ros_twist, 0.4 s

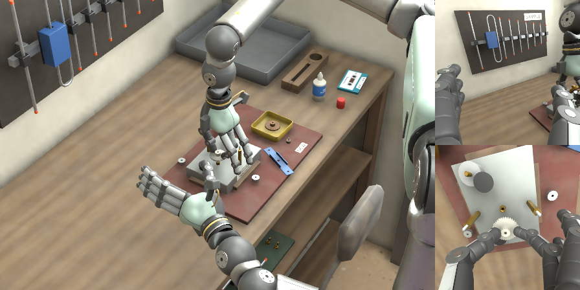R 533 -165 90, 1 0 -100, -86 51 -1, 17, tips 0 -19 145, 23 77 145, 0 16 147, -23 77 145. L 577 72 225, 66 -74 14, -70 -67 -24, 126, tips 0 76 145, 23 -74 147, 0 -74 147, -23 -74 147. Base. Camera 278 1133 1249, 15 -74 -65, -98 -18 -1

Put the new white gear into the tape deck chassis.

right_twist: {linear: {x: -0.002, y: -0.001, z: -0.030}, angular: {x: 0.01, y: -0.01, z: 0.00}}
right_gripper: {position: 0.002}
right_thumb: {thumb_x: 0.000, thumb_y: 0.000, thumb_z: 0.000}
right_index: {index_x: 0.000, index_y: 0.000, index_z: 0.000}
right_middle: {middle_x: 0.000, middle_y: 0.000, middle_z: 0.000}
right_ring: {ring_x: 0.000, ring_y: 0.000, ring_z: 0.000}
left_twist: {linear: {x: 0.000, y: 0.000, z: 0.000}, angular: {x: 0.00, y: 0.00, z: 0.00}}
left_gripper: {position: 0.126}
left_thumb: {thumb_x: 0.000, thumb_y: 0.000, thumb_z: 0.000}
left_index: {index_x: 0.000, index_y: 0.000, index_z: 0.000}
left_middle: {middle_x: 0.000, middle_y: 0.000, middle_z: 0.000}
left_ring: {ring_x: 0.000, ring_y: 0.000, ring_z: 0.000}
cmd_vel: {linear: {x: 0.000, y: 0.000}, angular: {z: 0.000}}
